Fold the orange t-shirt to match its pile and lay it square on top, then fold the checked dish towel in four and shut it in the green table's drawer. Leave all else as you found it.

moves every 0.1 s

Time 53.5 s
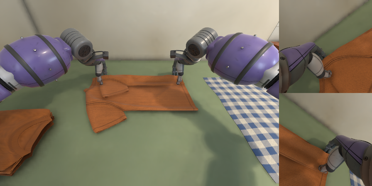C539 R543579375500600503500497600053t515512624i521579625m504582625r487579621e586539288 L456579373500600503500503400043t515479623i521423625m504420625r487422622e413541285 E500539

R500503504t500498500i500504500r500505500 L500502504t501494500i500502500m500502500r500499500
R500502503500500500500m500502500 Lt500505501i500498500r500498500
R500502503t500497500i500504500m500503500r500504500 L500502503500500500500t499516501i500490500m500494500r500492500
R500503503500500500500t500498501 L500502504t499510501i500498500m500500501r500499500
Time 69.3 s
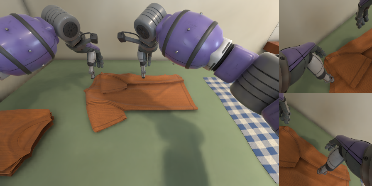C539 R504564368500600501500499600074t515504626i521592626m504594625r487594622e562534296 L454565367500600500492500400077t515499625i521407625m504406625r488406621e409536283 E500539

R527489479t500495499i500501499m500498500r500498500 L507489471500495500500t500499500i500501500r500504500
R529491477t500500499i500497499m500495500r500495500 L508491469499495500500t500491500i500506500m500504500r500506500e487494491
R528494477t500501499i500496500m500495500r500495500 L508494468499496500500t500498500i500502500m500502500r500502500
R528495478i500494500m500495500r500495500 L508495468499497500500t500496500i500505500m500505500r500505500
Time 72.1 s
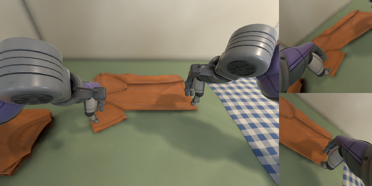C539 R544571329500600500500500600030t515526624i521571625m504572625r488570622e608540269 L469571310500600500500500400029t516473623i521430625m504429625r488430621e396540272 E500539

R500515498t501503500i500498500 L500515495t500498500i500501500m500501500
R500512499t501511498i500494499m500496499 L500512497t500491498i500505498m500503499
R500509500t500498500i500499500m500499500 L500509499t500502501i500499500m500501501
R500505500 Li500498501m500500501
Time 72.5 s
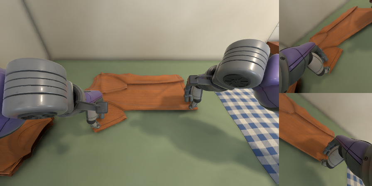C539 R544576329500600500500500600020t516532623i521566625m504568625r488570622e609542268 L469576309500600500500500400021t515469623i521434624m504432625r488430621e395543271 E500539

L500502500
hold
hold
hold
R500503500 L500503500
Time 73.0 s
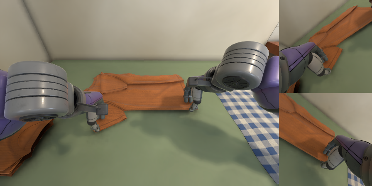C539 R544577329500600500500500600029t515525624i521569625m504569625r488570622e609543268 L469577309500600500500500400029t515475625i521431626m504431626r488430621e395543271 E500539

R500506500 L500506500
R500508500 L500508500
R500508500 L500507500
R500506500 L500506500
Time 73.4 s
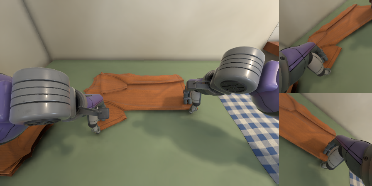C539 R544580329500600500500500600029t515525624i521568625m504569625r488570622e609544267 L469579309500600500500500400029t515475625i521431626m504431625r488430621e395544270 E500539

R500505500 L500505500
Ri500501500 L500504500
R500504500
Rm500501501 L500503500t500501500
Ri500502501 Lm500499500
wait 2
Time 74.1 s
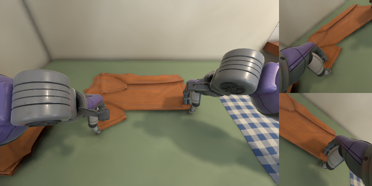C539 R544580329500600501500499600028t515525624i521568625m504568625r488570622e609544267 L469580309500600500500500400029t515476625i521431625m504431625r488430621e395545270 E500539

L500502500
Ri500503501
Rm500502501
Lt499500499m500499501
Rt500501500i500499500m500498500r500497500 Lt500497500i500503500m500502501r500502500
R500503500t500502500i500498500m500499500r500493500 L500503500t500494499i500503499m500501500r500506500
Rt501511498i500493498m500497499 Lt502484496i500509498m500504499
Rt500500501i500499500m500499500r500499500 Lt502475492i499514496m500507498r500505500
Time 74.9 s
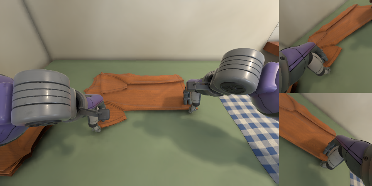C539 R544580329500600500500500600026t515526624i521567625m504568625r488565622e609544267 L469580309500600500500500400023t515471624i521434625m504432625r488434621e395545270 E500539

Rt501507499i500495499m500497500r500497500 L500502499t502481493i499511497
R500503499t501511496i500493498m500495499 Lt500493498i500505499r500503500
Rt501511497i500493499r500496500 L500502500t500500501i500502500r500503500
Rt500502500i500497500m500498500r500497500 Lt500504502i500501501m500499501
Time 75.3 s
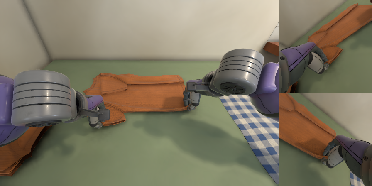C539 R544580329500600500500500600007t516539621i521559623m504562624r488561622e609544267 L469580309500600500500500400002t516457620i521441623m504439623r488439621e395545270 E500539

R500503500t499496502i500501501m500500501 Lt499505502i500500501r500503500
Rr500498500 L500503499t499505502i500499501
Ri500500501m500499501r500498500
Rr500498500 L500503500t500504501i500498501m500499501r500499500
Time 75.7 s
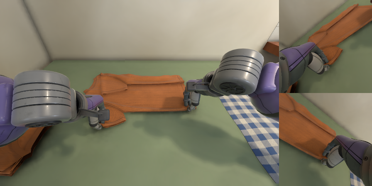C539 R544580329500600500500500600010t516535623i521558624m504561625r488558622e609544267 L469580309500600500500500400008t515463623i520441624m504438624r488442621e395545270 E500539

Rt500502500i500499500m500499500 Lt500504501m500500501r500498500
Rt501510497i500495498m500497499r500498500 Lt500500501m500499501r500501500
Rt501516495i500491497m500495498 Lt501492498i500502499m500501500
Rt501512496i500493498 L500502500t502483495i500507498m500503499
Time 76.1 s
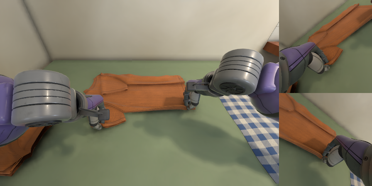C539 R544580329500600500500500600000t516542621i521556624m504557623r488556622e609544267 L469580309500600500500500400004t516460623i520442624m504439624r488442621e395545270 E500539

R500503499t501512495i499492497m500496499r500499500 Lt502481493i500509497m500504499
Rt502520491i499487495m500494499r500499500 L500502499t503477489i500514495m500506498r500501500
Rt503521490i499486495 Lt503476488i499516494m500506498r500502500
Rt503522489i499484494m501495498r500498500 L500503500m500506498
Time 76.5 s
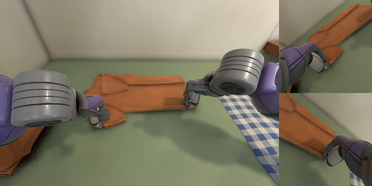C539 R544580329500600500500500600000t515544621i521556624m504554623r488554622e609544267 L469580309500600500500500400000t516457622i520442624m504443623r488444621e395545270 E500539

Rt503523488i499483493m501494497r500497500 Lt503476487i499517493r500502500
L499503500t504475487i500518493m501505498
Ri498483492m500493497r500498500 Lm501505498r500502500
Ri497484493
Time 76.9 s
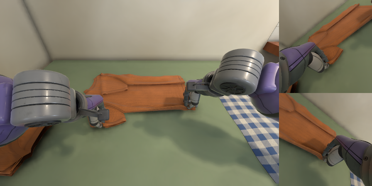C539 R543580329500600500500500600000t514545621i520554624m504554623r488551622e609544267 L469580309500600500500500400000t516457622i521442625m505444623r488446621e395545270 E500539

Ri498483493 L500502500t503474487m500505498
Rt505523489 Li498518493
Rt504523488r500499500 Lt503474486i498519492
Rt504524488i496484493m501492497 Lm500506498r500501500
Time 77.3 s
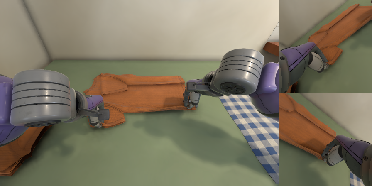C539 R544580329500600500500500600000t515545621i523553625m504554624r488551622e609544267 L469580309500600500500500400000t514456622i517442625m504445623r488446621e395545270 E500539

Li502520492
Ri498483492r500499500
Ri501482492 Lt504473486
hold
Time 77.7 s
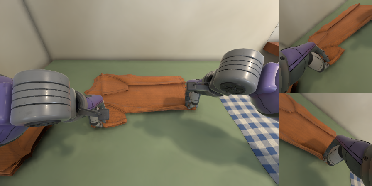C539 R543580329500600500500500600000t512545621i517553625m504554624r488550622e609544267 L469580309500600500500500400000t517455622i525444625m504445624r488447621e395545270 E500539

Lm501506497r500501500
Rm500491496
Rt507525487
R501503500r500499500 L500499500
R501502500 L500495501
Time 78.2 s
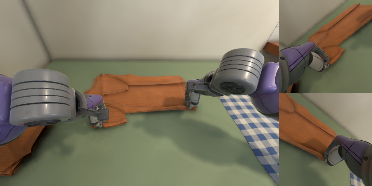C539 R543580329500600500500500600000t512544621i517554625m503554624r488549622e609544267 L469579309500600500500500400000t517455622i526443625m505445624r488448621e395545270 E500539

R501500501498500500500 L500490502
R501497501 L500485503
R500495501497500500500 L500483503
R500493501497500500500 L500482504
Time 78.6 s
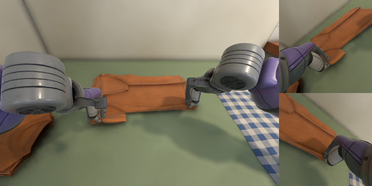C539 R543578329500600497500503600000t512545621i517554625m503554624r488549622e608543268 L469573310500600500500500400000t517455622i526443625m505445624r488448621e396542271 E500539

R500493502497500500500 L500483505
R500493502497500500500 L501484506
R500493502497500500500 L501484506
R500493502496500500500 L500485507
